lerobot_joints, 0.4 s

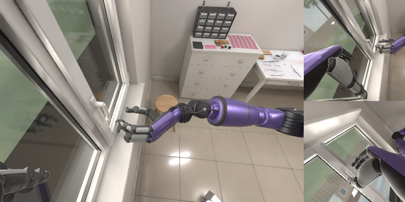R joints 52 13 -56 79 -82 22 34, 942 171 1291, 86 50 3, -49 86 -13, 57, tips 26 40 218, 37 124 219, 7 124 219, -22 125 213, -48 128 191. L joints 94 61 -57 114 77 -98 47, 694 443 1536, 0 0 -100, -100 0 0, 168, tips 26 18 216, 37 -182 218, 7 -183 219, -22 -184 213, -49 -181 180. Torso joints 717. Camera 609 293 1850, 47 -39 -79, -63 -77 0
{"right_j1.pos": 52.4, "right_j2.pos": 13.0, "right_j3.pos": -56.2, "right_j4.pos": 78.9, "right_j5.pos": -82.0, "right_j6.pos": 22.1, "right_j7.pos": 33.8, "right_grip.pos": 34, "right_thumb_x.pos": 26.1, "right_thumb_y.pos": 40.4, "right_thumb_z.pos": 217.7, "right_index_x.pos": 36.5, "right_index_y.pos": 124.3, "right_index_z.pos": 219.5, "right_middle_x.pos": 7.0, "right_middle_y.pos": 123.8, "right_middle_z.pos": 218.9, "right_ring_x.pos": -21.7, "right_ring_y.pos": 125.0, "right_ring_z.pos": 212.8, "right_little_x.pos": -48.5, "right_little_y.pos": 128.2, "right_little_z.pos": 191.5, "left_j1.pos": 93.7, "left_j2.pos": 61.5, "left_j3.pos": -57.1, "left_j4.pos": 113.8, "left_j5.pos": 76.6, "left_j6.pos": -98.3, "left_j7.pos": 46.8, "left_grip.pos": 100, "left_thumb_x.pos": 26.3, "left_thumb_y.pos": 18.5, "left_thumb_z.pos": 216.2, "left_index_x.pos": 36.9, "left_index_y.pos": -182.4, "left_index_z.pos": 218.3, "left_middle_x.pos": 7.0, "left_middle_y.pos": -182.9, "left_middle_z.pos": 219.2, "left_ring_x.pos": -21.9, "left_ring_y.pos": -184.0, "left_ring_z.pos": 212.7, "left_little_x.pos": -49.1, "left_little_y.pos": -180.7, "left_little_z.pos": 180.0, "t1.pos": 716.8}

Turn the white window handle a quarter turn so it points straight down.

{"right_j1.pos": 50.7, "right_j2.pos": 18.1, "right_j3.pos": -56.8, "right_j4.pos": 85.7, "right_j5.pos": -83.1, "right_j6.pos": 21.4, "right_j7.pos": 36.6, "right_grip.pos": 34, "right_thumb_x.pos": 26.3, "right_thumb_y.pos": 39.9, "right_thumb_z.pos": 217.9, "right_index_x.pos": 36.5, "right_index_y.pos": 124.3, "right_index_z.pos": 219.4, "right_middle_x.pos": 7.0, "right_middle_y.pos": 123.2, "right_middle_z.pos": 218.9, "right_ring_x.pos": -21.6, "right_ring_y.pos": 125.0, "right_ring_z.pos": 212.8, "right_little_x.pos": -48.5, "right_little_y.pos": 128.5, "right_little_z.pos": 191.5, "left_j1.pos": 93.7, "left_j2.pos": 61.5, "left_j3.pos": -57.2, "left_j4.pos": 113.9, "left_j5.pos": 76.5, "left_j6.pos": -98.3, "left_j7.pos": 46.8, "left_grip.pos": 100, "left_thumb_x.pos": 26.3, "left_thumb_y.pos": 18.5, "left_thumb_z.pos": 216.2, "left_index_x.pos": 36.9, "left_index_y.pos": -182.4, "left_index_z.pos": 218.3, "left_middle_x.pos": 7.0, "left_middle_y.pos": -182.9, "left_middle_z.pos": 219.3, "left_ring_x.pos": -21.9, "left_ring_y.pos": -184.0, "left_ring_z.pos": 212.7, "left_little_x.pos": -49.1, "left_little_y.pos": -180.7, "left_little_z.pos": 180.0, "t1.pos": 716.8}
